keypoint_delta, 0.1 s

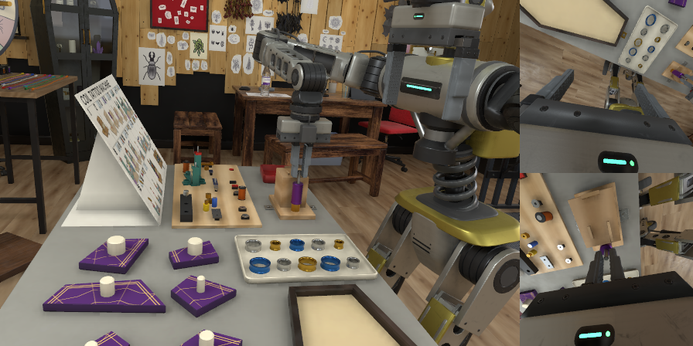R 109 276 906, 0 100 0, 99 0 17, 12. L 217 64 564, 0 100 0, -35 0 94, 110. Base. Camera 383, 2 30 95, 100 -7 0

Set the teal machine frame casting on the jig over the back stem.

R497479502500500502500500497 L500500500 B500500500
